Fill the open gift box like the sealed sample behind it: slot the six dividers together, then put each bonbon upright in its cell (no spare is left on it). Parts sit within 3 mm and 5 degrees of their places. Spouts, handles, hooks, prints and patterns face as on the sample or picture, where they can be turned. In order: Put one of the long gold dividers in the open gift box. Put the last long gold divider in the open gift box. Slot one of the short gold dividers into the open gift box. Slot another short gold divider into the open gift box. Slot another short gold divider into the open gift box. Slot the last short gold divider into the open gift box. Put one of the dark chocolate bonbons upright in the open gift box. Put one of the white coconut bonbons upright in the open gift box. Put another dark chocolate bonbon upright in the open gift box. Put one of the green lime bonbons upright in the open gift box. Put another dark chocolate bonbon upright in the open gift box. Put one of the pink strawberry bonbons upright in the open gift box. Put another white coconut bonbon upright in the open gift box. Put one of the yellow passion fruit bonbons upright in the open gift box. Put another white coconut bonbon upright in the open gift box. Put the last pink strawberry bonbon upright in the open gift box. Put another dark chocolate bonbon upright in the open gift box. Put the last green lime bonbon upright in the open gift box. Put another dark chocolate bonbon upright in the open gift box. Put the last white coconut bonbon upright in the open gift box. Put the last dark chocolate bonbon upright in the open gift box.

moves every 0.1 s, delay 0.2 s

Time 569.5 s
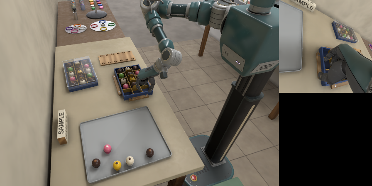C543 R509657422498600501402498518022t515521624i515572625m506543574r490541564l479539559e516583493

R504499443500487500500
R504499443500487500500
R505499443500487500500
R505500444499487501500
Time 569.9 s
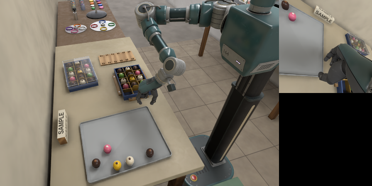C543 R510657399498600500400498500022t515521624i515572625m506543574r490540566l478539560e510585474

R505500443499487501500
R504500443499487500500
R504499443500487500500
R504500445500487500500
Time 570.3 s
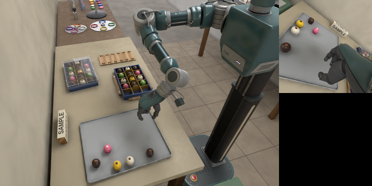C543 R511657377498600500402498482022t515521624i515572625m506543574r490540566l478539560e509585455

R505504448499487500500
R504510455499489500500
R503516471
R502517487500497501500
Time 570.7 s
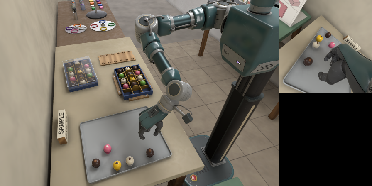C543 R512658354498600500407498464022t515521624i515572625m506543574r490540566l478539560e511586439

R501512498
hold
hold
hold
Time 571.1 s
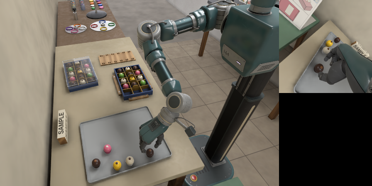C543 R513664346498600500409498458022t515521624i515572625m506543574r490540566l478539560e513589433

hold
R502508500499500500500
R502516500t500503500i499499500
R502516500t500505500i499497500
R502509500i500496500
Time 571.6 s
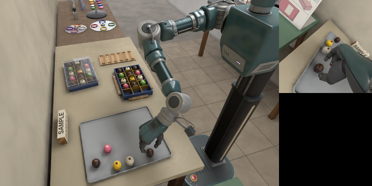C543 R512664347497600499409497458022t515521624i515572625m506543574r490540566l478539560e513590433

R501503500t500504500i500496500
Rt500504500i500496500
Rt500499500i500501500
Rt501503499i501496499m500500499l500501499
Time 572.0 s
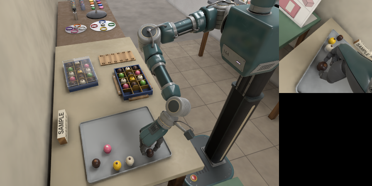C543 R513669347498600499409497458016t515525624i515570625m506543574r490540566l478539560e513593433

Rt501506498i501493498m500500497r500500497l501500497
R501495500l501501497
R501486500t500506499m500500497r500500497
R500473502500501500500i500495499m500500497r500500497l500500498
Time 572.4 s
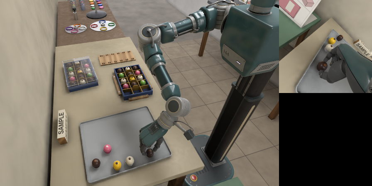C543 R513669347498600499409497458015t515526624i516569625m506543573r490540566l478539559e513593433

R499461507500502500500m500500497l500500498
R496462519500506500500m500500497r500500497l500500498
R490475536500512500500
R486490550501516499500i501494499m500500497r499501498l500501498
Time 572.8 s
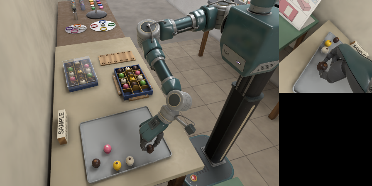C543 R512660348498600498409497460013t515527624i515568625m506543569r491540561l479540555e512587435

R484497555500517500500
R485499555500517500500
R485500555501518500500m500501499r500501499l500501499
R485500554501518500500
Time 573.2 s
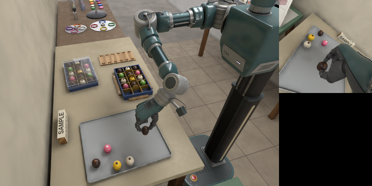C543 R507653365498600499403497478013t515527624i515568625m506543565r490541559l479541553e509583448

R485500554501518500500
R485500554501517500500
R484500554501517500500
R484500554501517500500
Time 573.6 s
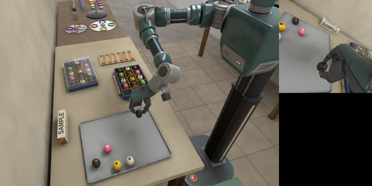C543 R501653387497600499400498502014t515527624i515568625m506544564r490542558l478542552e509582465

R485500554501518500500
R485500554500518500500
R485500554500518500500
R485504551501516500500
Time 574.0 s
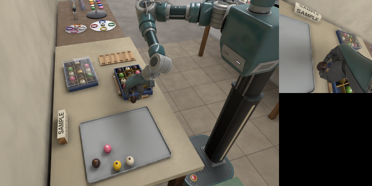C543 R495653410498600500403498526014t515527624i515568625m506544564r490542558l478542552e512581482

R487512545501514500500
R491520532501510500500
R496522516500506500500
R500516503
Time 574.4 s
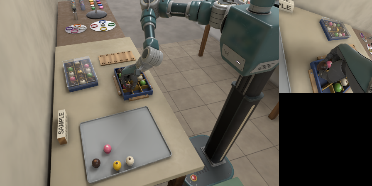C543 R489655431498600501412498547014t515527624i515568625m506544564r490542558l478542552e518581496

R501508499
hold
hold
hold
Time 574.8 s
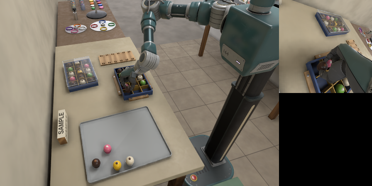C543 R487662435498600501414498552014t515527624i515568625m506544564r490542558l478542552e519584498

R501505499
R501512499
R501515499
R500513499
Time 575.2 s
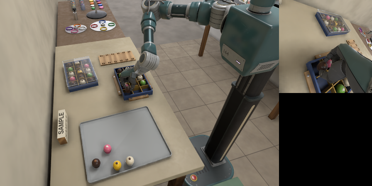C543 R487664435498600501414498552014t515527624i515568625m506544564r490542558l478542552e519585498

R500508499
R501504499t500505499i500496499
Rt500502500i500499500
Rt500499500i500501500
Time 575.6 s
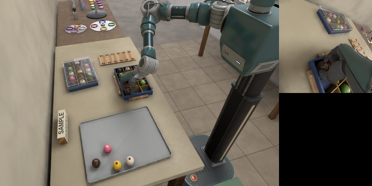C543 R487668435498600501414498551014t515527624i515568625m506544564r490542558l478542552e518587497

R501498499t500498500i500501500
R501497499
hold
hold
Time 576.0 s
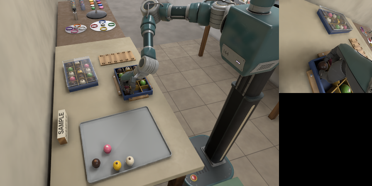C543 R487668435498600501414498551015t515527624i515570625m506544564r490542558l478542552e518587497

hold
R501499500i500499500
Rt500498500i501500500
Rt500496500i500501500m500500502r500499502l500499501
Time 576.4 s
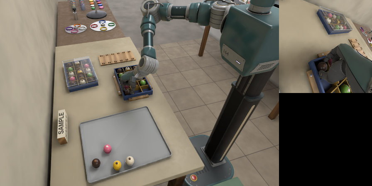C543 R487668435498600501414498551016t515526624i515570625m506544564r490542558l478542552e518587497

R502499499i500502500m500499505
Rt500497500m500499505l500499502
Rt500497500m500500504r500500502
Rt500496500m500500502l500500502
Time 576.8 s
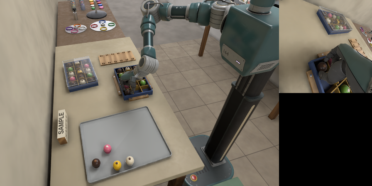C543 R487668435498600501414498552018t515524624i515571625m506544568r490541559l478541553e518587497

Rt500496501r500500502
Rt500496501r500500502l501500502
Rt500495501
hold
R502495499
R502486499t501494501
R502477493500497500500t500494501
